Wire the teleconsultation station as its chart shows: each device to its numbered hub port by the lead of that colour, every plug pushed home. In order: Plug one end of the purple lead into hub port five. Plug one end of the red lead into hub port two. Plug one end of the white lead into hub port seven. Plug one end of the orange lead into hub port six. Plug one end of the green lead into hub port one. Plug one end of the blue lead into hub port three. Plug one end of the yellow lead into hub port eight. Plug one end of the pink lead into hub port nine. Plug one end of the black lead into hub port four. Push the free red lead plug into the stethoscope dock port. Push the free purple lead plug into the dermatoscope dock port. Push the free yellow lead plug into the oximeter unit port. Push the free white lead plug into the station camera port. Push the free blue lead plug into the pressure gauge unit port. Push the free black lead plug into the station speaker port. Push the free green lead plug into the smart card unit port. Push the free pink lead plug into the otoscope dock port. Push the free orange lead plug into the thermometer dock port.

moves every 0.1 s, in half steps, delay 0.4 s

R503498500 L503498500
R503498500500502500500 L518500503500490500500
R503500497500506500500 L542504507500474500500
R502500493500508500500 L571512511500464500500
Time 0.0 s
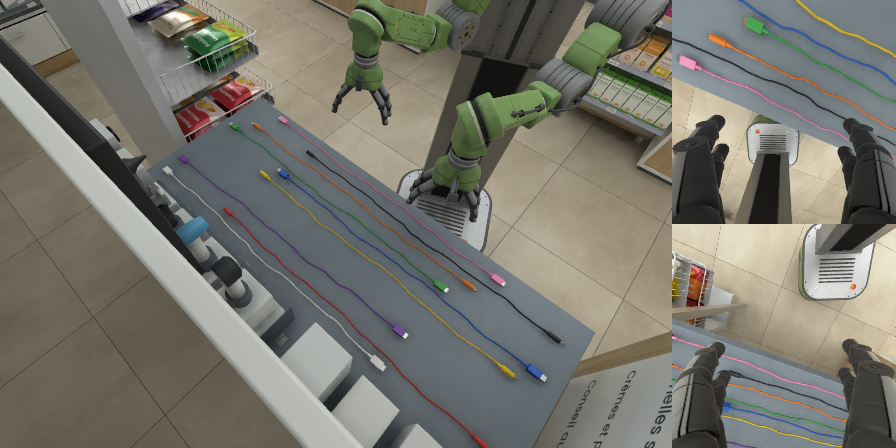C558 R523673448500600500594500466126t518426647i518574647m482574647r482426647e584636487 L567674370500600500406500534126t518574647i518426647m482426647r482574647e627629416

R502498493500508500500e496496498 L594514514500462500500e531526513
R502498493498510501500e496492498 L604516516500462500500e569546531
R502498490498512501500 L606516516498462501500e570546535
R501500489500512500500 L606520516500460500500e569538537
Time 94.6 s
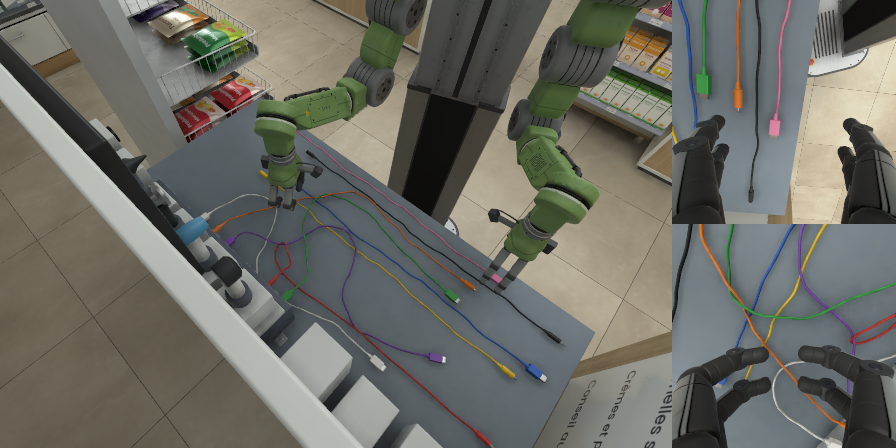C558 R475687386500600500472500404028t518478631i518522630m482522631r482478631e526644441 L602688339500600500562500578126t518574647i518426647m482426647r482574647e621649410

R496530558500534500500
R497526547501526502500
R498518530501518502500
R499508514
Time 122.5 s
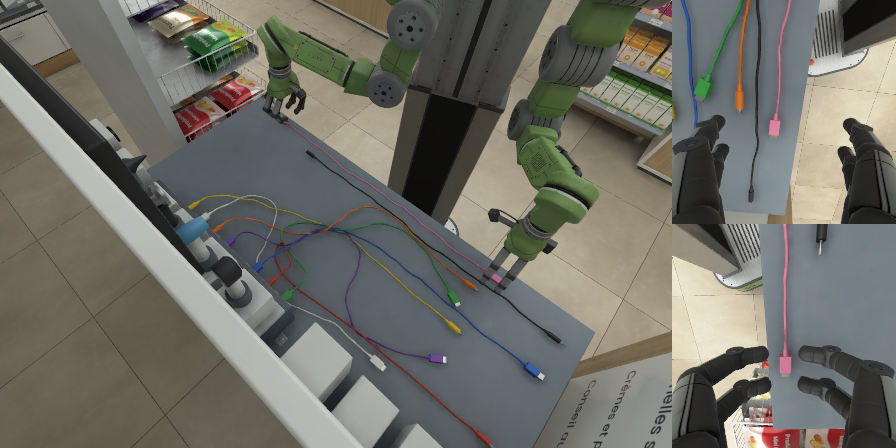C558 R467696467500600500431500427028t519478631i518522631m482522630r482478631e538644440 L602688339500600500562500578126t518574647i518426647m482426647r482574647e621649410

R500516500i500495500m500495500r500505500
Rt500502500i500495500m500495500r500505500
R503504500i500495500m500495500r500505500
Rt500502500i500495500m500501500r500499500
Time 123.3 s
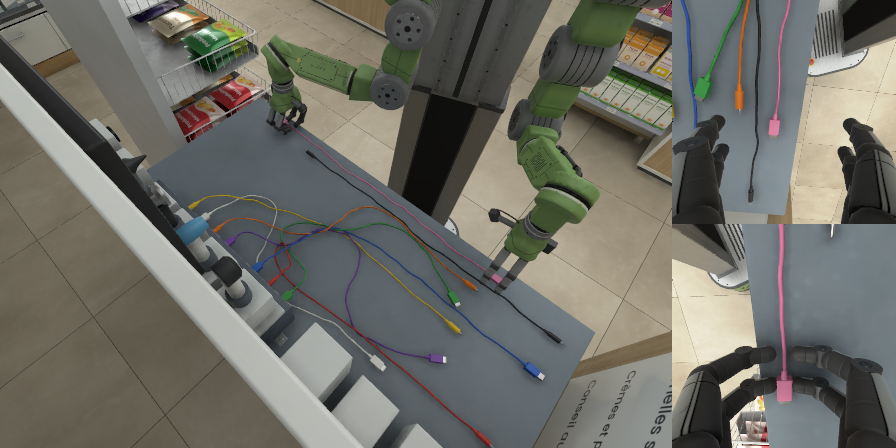C558 R467706466500600500430500428012t519486631i518514630m482515631r482485631e540645440 L603688339500600500562500578126t518574647i518426647m482426647r482574647e621649410

Rt500503500i500496500
Ri500496500
Rt500503500i500495500
Rt500504500
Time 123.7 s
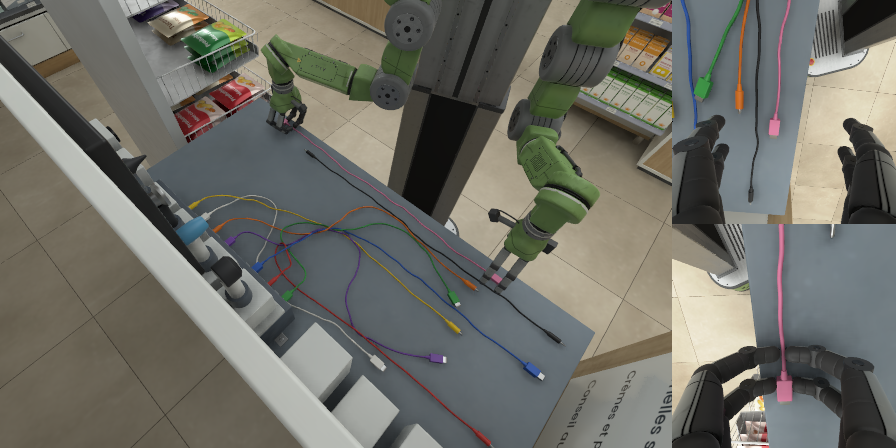C558 R467706466500600500430500428003t519490630i518508630m482516630r482484630e540645440 L603688339500600500562500578126t518574647i518426647m482426647r482574647e621649410

Rt500499500i500499500
Rt500507495i500488492m500487493r500513493
R503504500t500514489i500478483m500477485r500523485
R503494500t500519485i500472476m500472479r500528479
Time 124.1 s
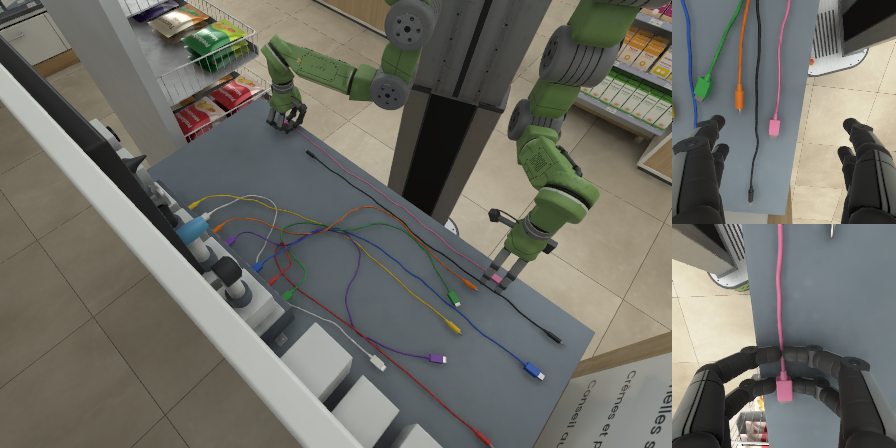C558 R467706466500600500430500428000t519491631i518507631m482516630r482484630e540645440 L603688339500600500562500578126t518574647i518426647m482426647r482574647e621649410

R503482500i500473477m500473480
R501466502t499518486
R497454497500498500500
R482448481500486500500
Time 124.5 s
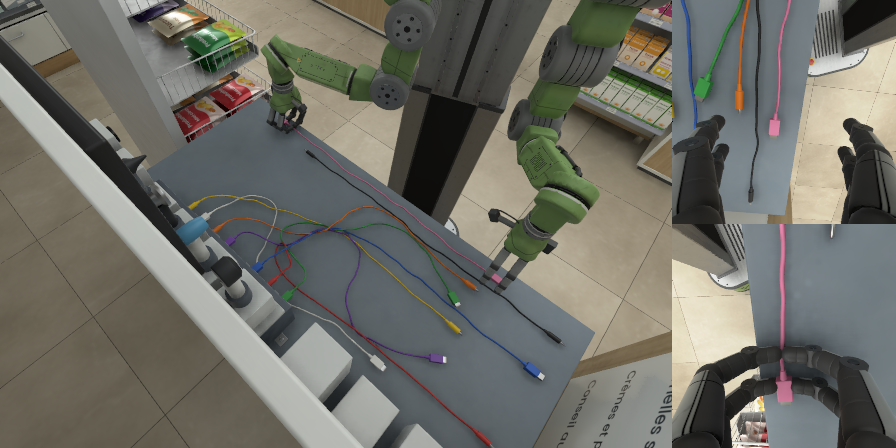C558 R467706466500600500430500428000t519491630i518505630m482514629r482486630e540645440 L602688339500600500562500578126t518574647i518426647m482426647r482574647e621649410

R466446465500472500500
R459446456500464500500
R454452450500462500500
R450472445500464500500
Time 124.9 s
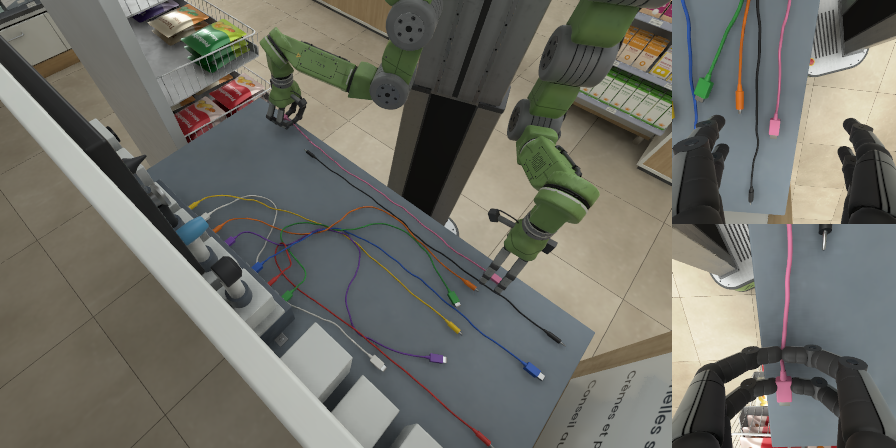C558 R467700466500600500431500428000t518492630i518505629m482514629r482485630e540645440 L602688339500600500562500578126t518574647i518426647m482426647r482574647e621649410

R446490441499464498500
R445498439497464500500
R444498438498464501500
R444500438498462501500
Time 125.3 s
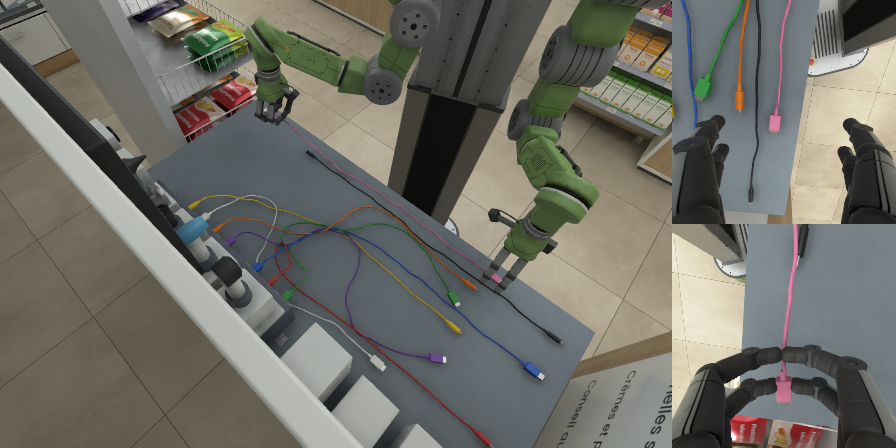C558 R459689457499600501450500414000t518492630i518505629m482514629r482485630e534644443 L602688339500600500562500578126t518574647i518426647m482426647r482574647e621649410

R445500439498462501500
R445498439498464501500
R444498438498464501500
R443498440498464501500
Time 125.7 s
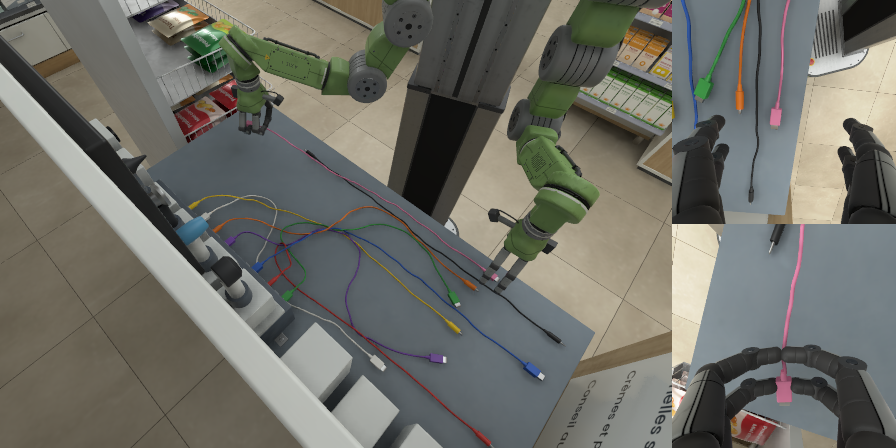C558 R448688444500600501474501403000t518492630i518505629m482514629r482486630e523643444 L602688339500600500562500578126t518574647i518426647m482426647r482574647e621649410

R443498440498464501500i500474478
R445498439498462501500t500519486
R445498439498462501500r500528480
R446504441498464501500
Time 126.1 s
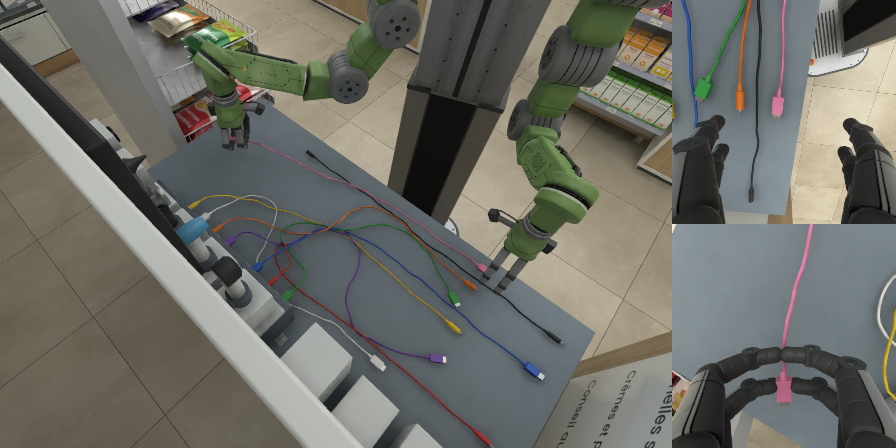C558 R435688430500600501501501400000t518492630i518504629m482514629r482486630e510641441 L602688339500600500562500578126t518574647i518426647m482426647r482574647e621649410

R447510442498464501500t500519485m500472480r500529479
R454524450498464501500i500473477
R460532458497464503500
R469536466497464503500
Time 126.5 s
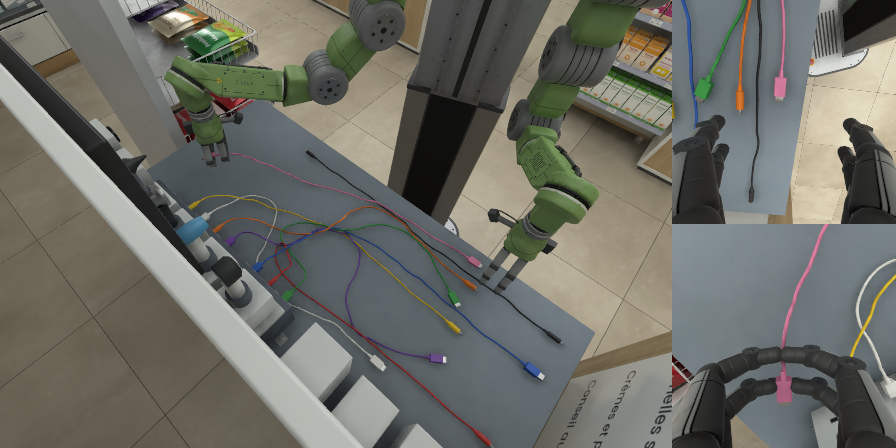C558 R423688417500600501528501404000t518492630i518504629m482514629r482486630e497637435 L602688339500600500562500578126t518574647i518426647m482426647r482574647e621649410

R476532473498464504500
R482526481500470503500
R487518487498478501500
hold
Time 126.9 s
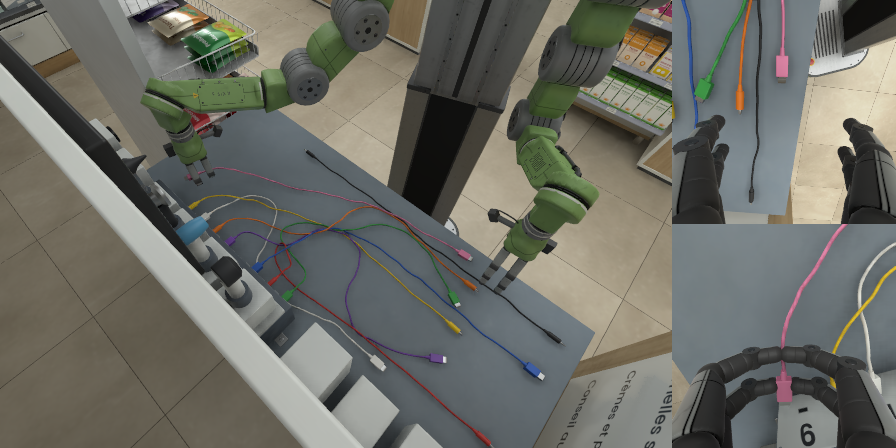C558 R413693405501600501553500415000t518492631i518504630m482514630r482486630e486632429 L602688339500600500562500578126t518574647i518426647m482426647r482574647e621649410

R500502500
R503498503500500503500
hold
hold
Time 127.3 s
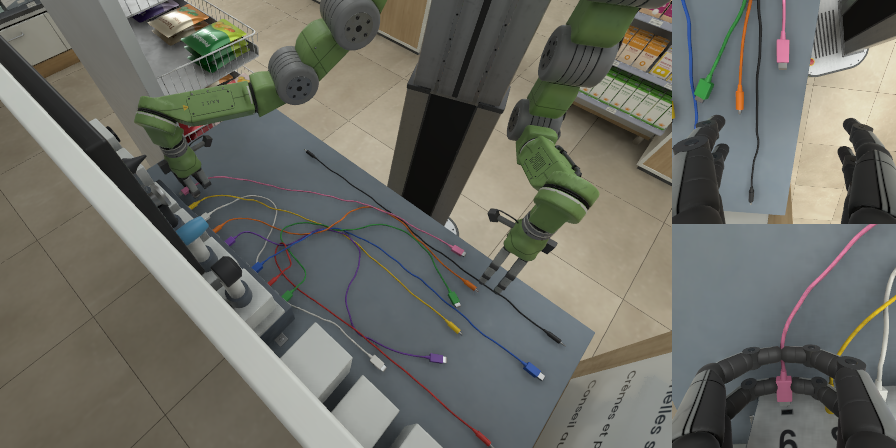C558 R408699400501600500570500429000t518492631i518504630m482514630r482486630e481629426 L602688339500600500562500578126t518574647i518426647m482426647r482574647e621649410

hold
hold
hold
R503498500
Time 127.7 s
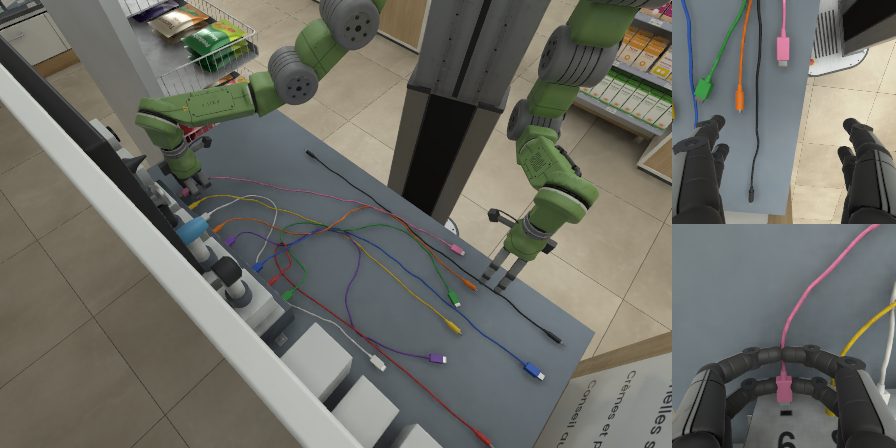C558 R408699400500600500571500430000t518492631i518504630m482514630r482486630e481630426 L602688339500600500562500578126t518574647i518426647m482426647r482574647e621649410

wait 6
R496496495499498498500
R491494489499496498500
R491494489
R494498492
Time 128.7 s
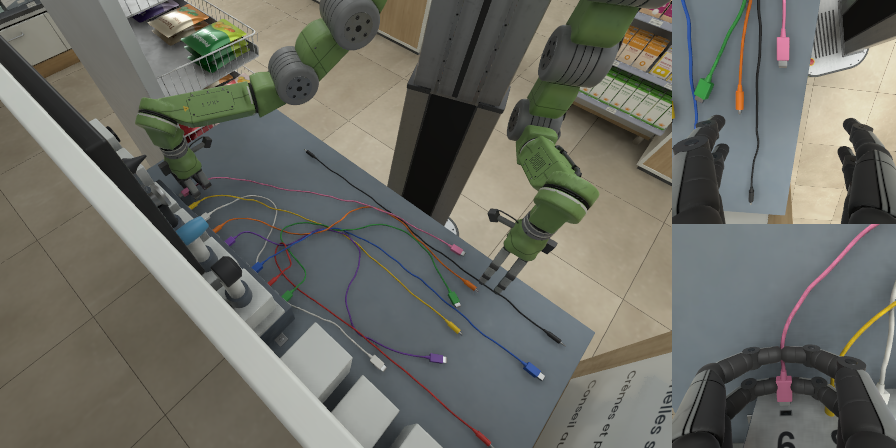C558 R408699400499600500571500430000t518492631i518504630m482514630r482486630e481630426 L602688339500600500562500578126t518574647i518426647m482426647r482574647e621649410

R495498494
R495496494
hold
hold
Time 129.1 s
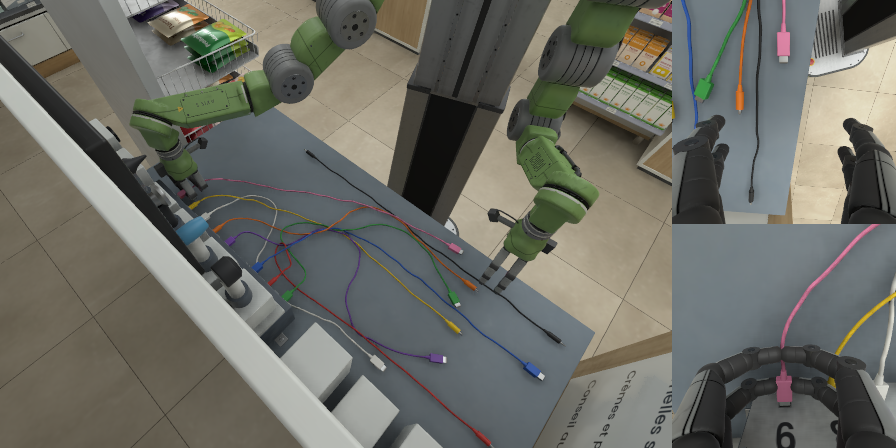C558 R406699398500600499572499431000t518492631i518504630m482514630r482486630e478628425 L602688339500600500562500578126t518574647i518426647m482426647r482574647e621649410

hold
R495494494
R492494491
R491494489
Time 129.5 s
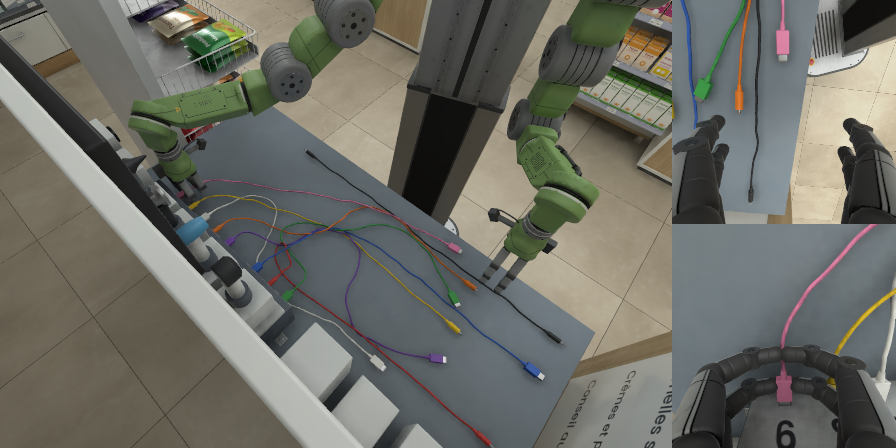C558 R406699397500600499572499431000t518492631i518504630m482514630r482486630e477626424 L602688339500600500562500578126t518574647i518426647m482426647r482574647e621649410

R488492489
R487492487
R486492486
hold
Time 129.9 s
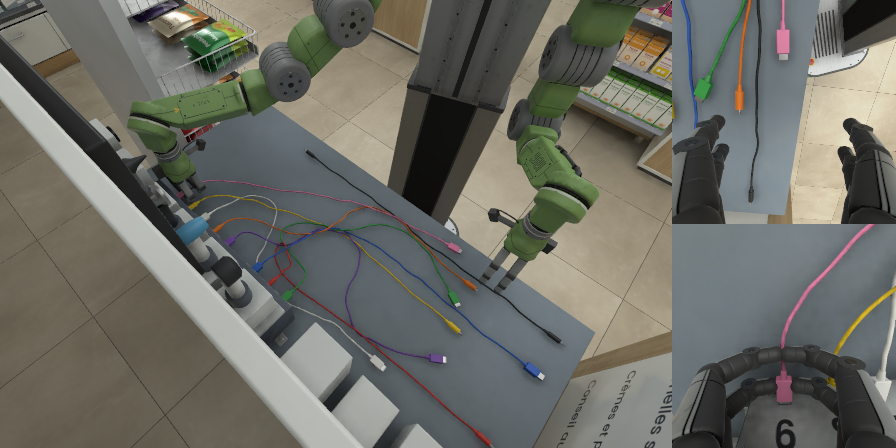C558 R405699397501600500572499431000t518492631i518504630m482514630r482486630e476626424 L602688339500600500562500578126t518574647i518426647m482426647r482574647e621649410

hold
hold
R499494498
R505494503
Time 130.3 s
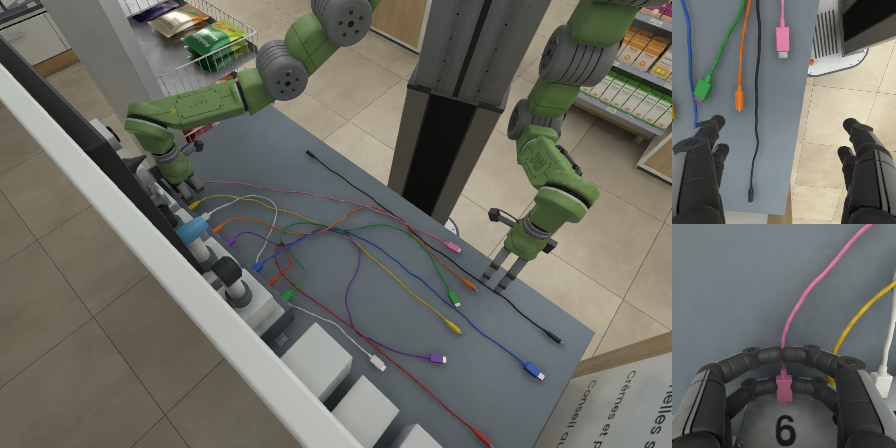C558 R404699396501600500572499431000t518492631i518504630m482514630r482486630e475624423 L602688339500600500562500578126t518574647i518426647m482426647r482574647e621649410

R507496505r500529478
Rm500472478
hold
hold
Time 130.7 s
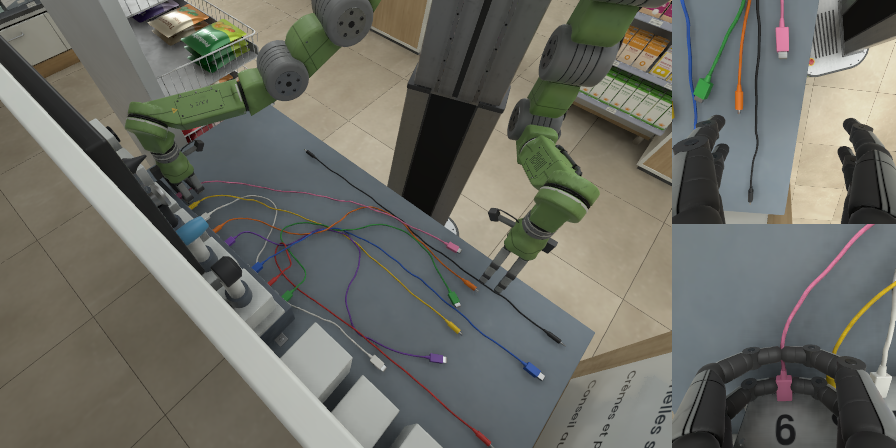C558 R404699396500600499572499431000t518492631i518504630m482514630r482486630e475625423 L602688339500600500562500578126t518574647i518426647m482426647r482574647e621649410

R504496502m500472479
R503498500t500513489i500481484m500478485r500523485
Rt500500496i500499496m500492495r500508495
Rt500491499i500513500m500504500r500497500
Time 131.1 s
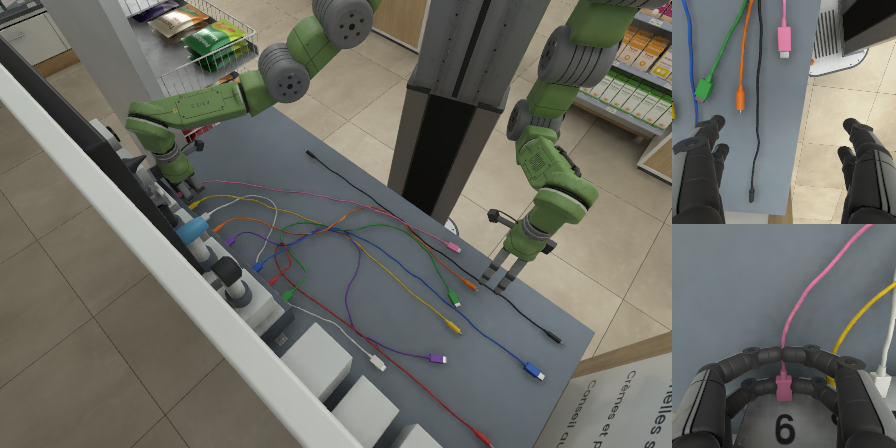C558 R405699396500600499572499431000t518492631i518504630m482513630r482486630e477626424 L602688339500600500562500578126t518574647i518426647m482426647r482574647e621649410

Rt500489500i500515501m500506500r500495500
Rt500490502i500515502m500506501
Rt500496501i500506501
R501496502t500500501m500501500
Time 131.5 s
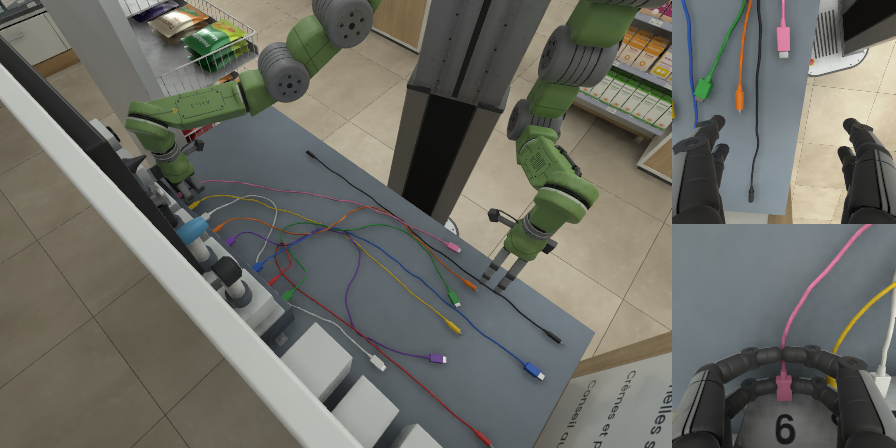C558 R405698396500600499572499431000t518491629i518505629m482513630r482485630e476626424 L602688339500600500562500578126t518574647i518426647m482426647r482574647e621649410

R504486502t500501500i500499500m500499500
R505474503r500501500
R509462508
R514454514499502498500m500501500r500500501
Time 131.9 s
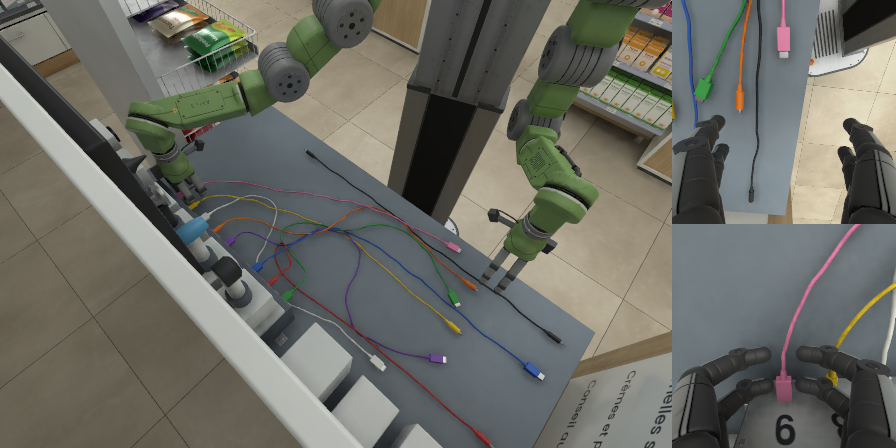C558 R405699396500600499572499431023t518480631i518520630m482519631r482481630e476626424 L602688339500600500562500578126t518574647i518426647m482426647r482574647e621649410

R529458526499514498500m500501500r500499500
R545466536502528499500
R558482546502536499500
R562492550502540499500
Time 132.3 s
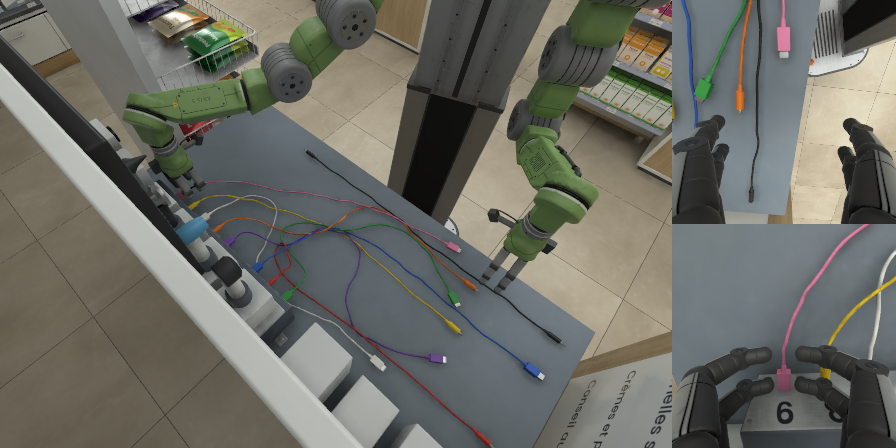C558 R406693397500600499572499431022t518481631i518519630m482518631r482482630e478626425 L602688339500600500562500578126t518574647i518426647m482426647r482574647e621649410

R563498552502540499500
R563498552502540499500
R563498552502540499500
R563498552500538497500
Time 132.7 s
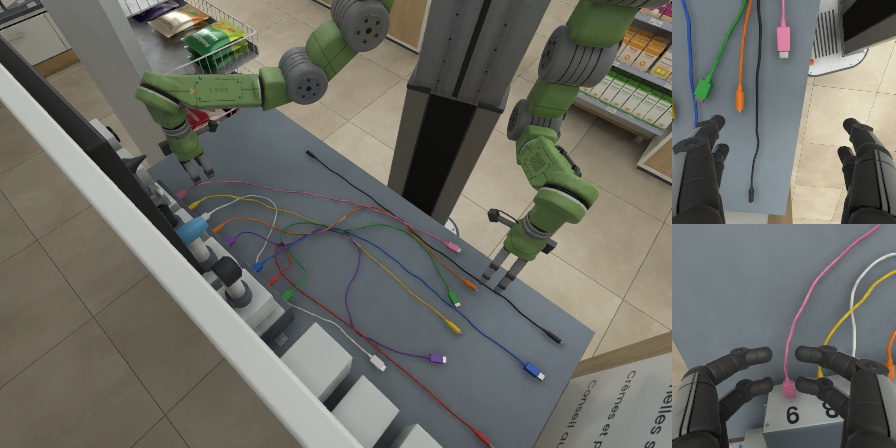C558 R415687405500600499557499418021t518481631i518519630m482519631r482481630e486632429 L602688339500600500562500578126t518574647i518426647m482426647r482574647e621649410

R563498552500538497500
R563498552502540499500
R563498552502540499500
R563498552502540499500
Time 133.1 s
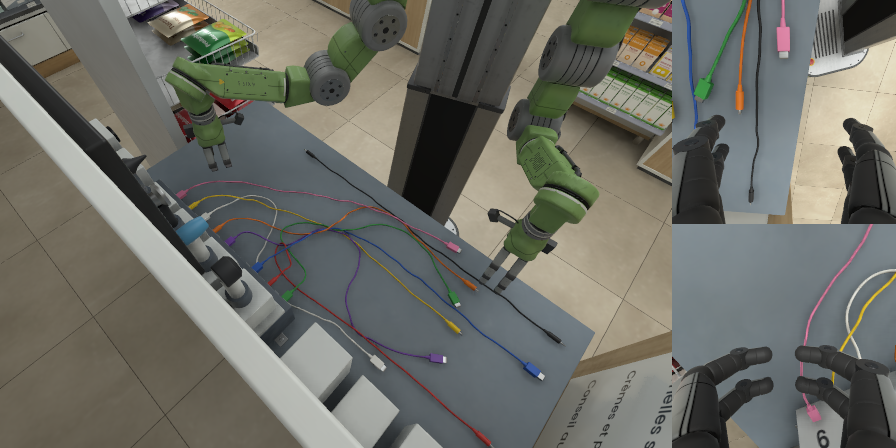C558 R428687416499600499531499405021t518481631i518519630m482519631r482481630e499638436 L602688339500600500562500578126t518574647i518426647m482426647r482574647e621649410

R563498552502540499500
R563496552502538499500
R563496552502538499500
R560498551500538497500
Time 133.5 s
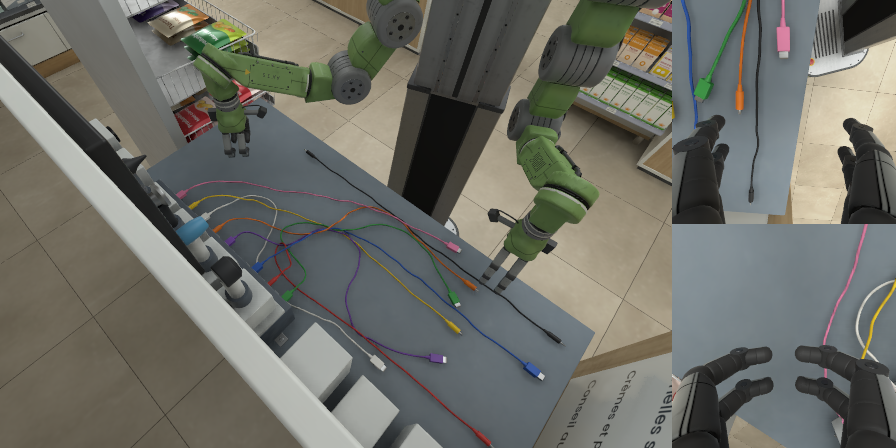C558 R440686427499600499503499400021t518481631i518519630m482519631r482480630e513641441 L602688339500600500562500578126t518574647i518426647m482426647r482574647e621649410

R551498543500534497500
R539498532502526499500
R524500519
R509500508500504500500
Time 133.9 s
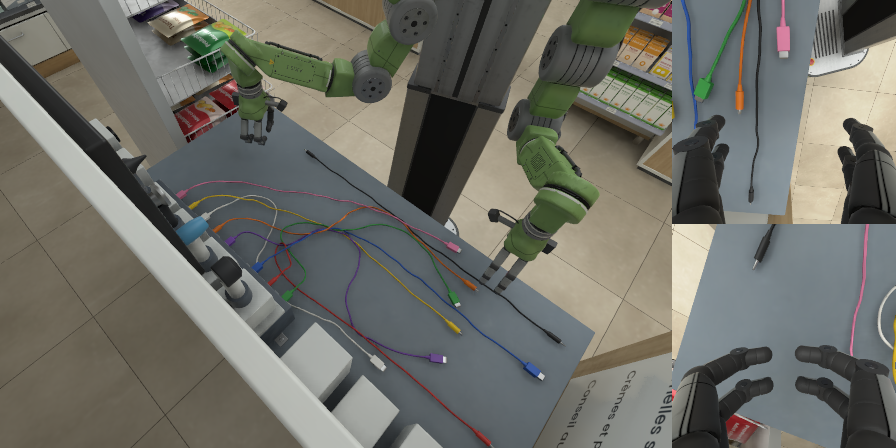C558 R453685437499600500475499403021t518481631i518519630m482519631r482480630e526643443 L602688339500600500562500578126t518574647i518426647m482426647r482574647e621649410

hold
hold
hold
hold
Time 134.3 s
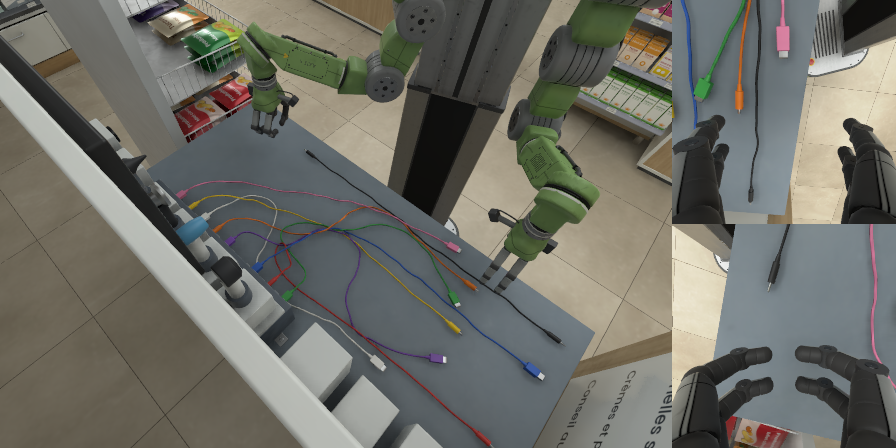C558 R460685443500600500461500408021t518481631i518519630m482519631r482480630e534643444 L602688339500600500562500578126t518574647i518426647m482426647r482574647e621649410

hold
R500500503
hold
R500500500
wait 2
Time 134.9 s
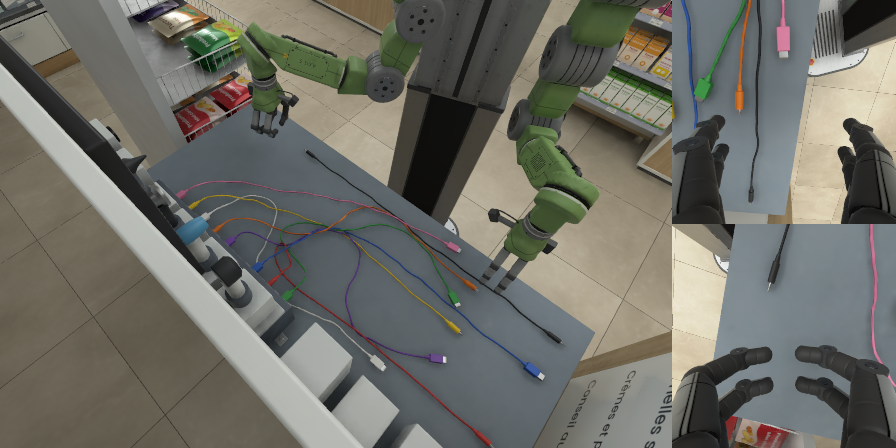C558 R460685443500600500460499408021t518481631i518519630m482519631r482480630e534643444 L602688339500600500562500578126t518574647i518426647m482426647r482574647e621649410

B500504500
B500515500
B501529500
B501542500
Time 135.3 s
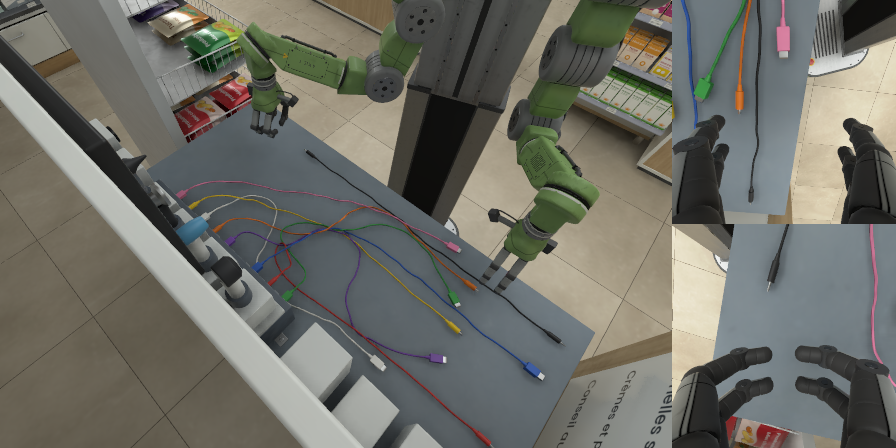C558 R460685443500600500461499408021t518481631i518519630m482519631r482480630e534643444 L602688339500600500562500578126t518574647i518426647m482426647r482574647e621649410

R515492496501500502500 B501549501
B501550501
B501545501
B501534500
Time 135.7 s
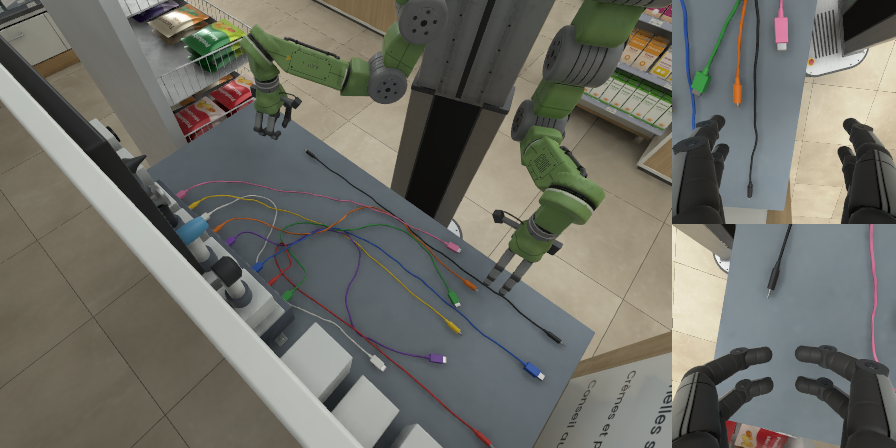C558 R463686441500600499460499408021t518481631i518519630m482519631r482480630e540643441 L606688337501600500562500578126t518574647i518426647m482426647r482574647e626649407

B500518500
hold
hold
hold
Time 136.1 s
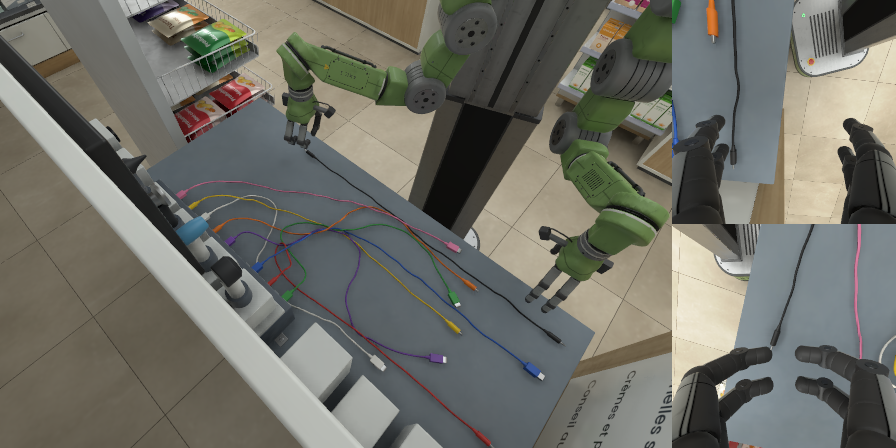C558 R485684431499600500461500408021t518481631i518519630m482519631r482480630e558643433 L628689327499600500562500578126t518574647i518426647m482426647r482574647e645649399

hold
hold
hold
hold
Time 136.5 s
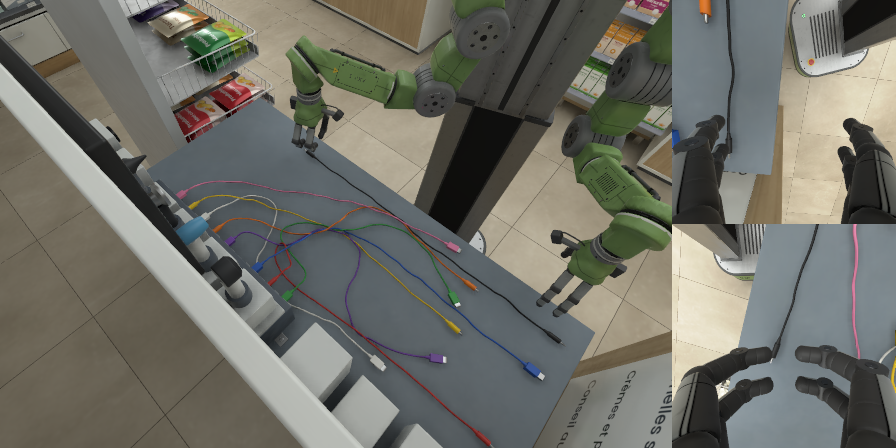C558 R487685430500600500461500408021t518481631i518519630m482519631r482480630e561643431 L630688326500600500562500578126t518574647i518426647m482426647r482574647e649649397

hold
hold
hold
R503508503500510500500
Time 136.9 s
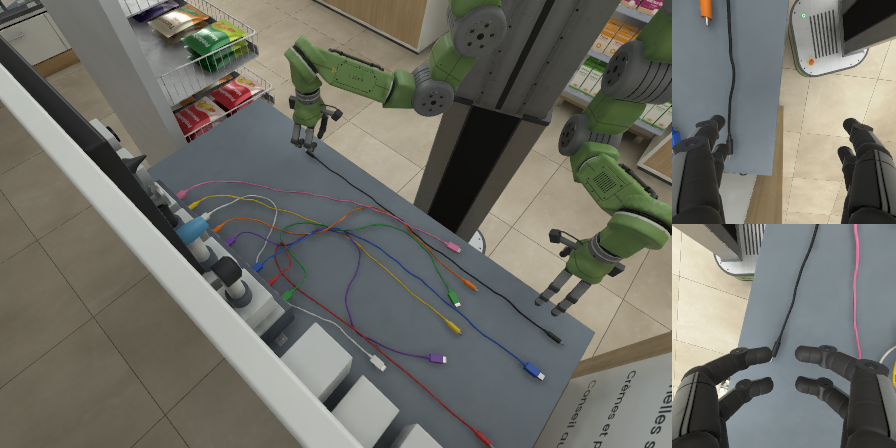C558 R488685430500600500461500408021t518481631i518519630m482519631r482480630e562643431 L631688326500600500562500578126t518574647i518426647m482426647r482574647e649649397

R507516502500518500500
R508522504500524500500
R508526504500528500500
R509528505500530500500
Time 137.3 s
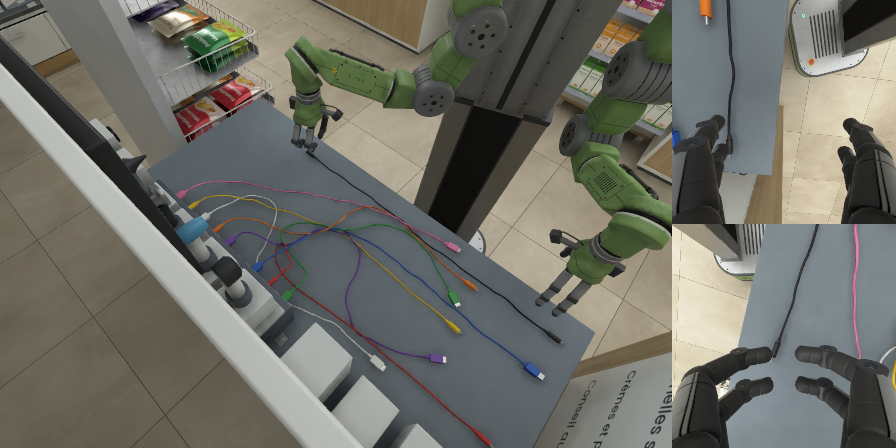C558 R488685430500600500461500408021t518481631i518519630m482519631r482480630e562643431 L630688326500600500562500578126t518574647i518426647m482426647r482574647e649649397

R507526505500528500500
R505520503500522500500
R505514503500516500500
R504508502498510501500
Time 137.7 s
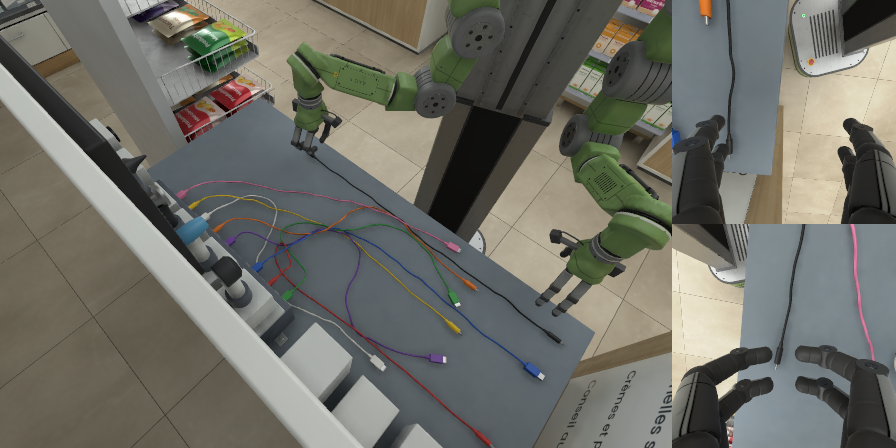C558 R489690431500600500446500416021t518481631i518519630m482519631r482480630e564644431 L631688326500600500562500578126t518574647i518426647m482426647r482574647e649649397

hold
hold
hold
hold
